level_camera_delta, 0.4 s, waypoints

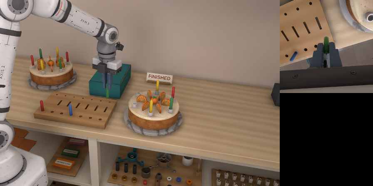R -112 584 1021, -1 100 0, 89 1 -45, 11. Base. Camera 752, 2 52 86, 100 -4 0

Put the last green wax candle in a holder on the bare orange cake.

R618482562500500499489
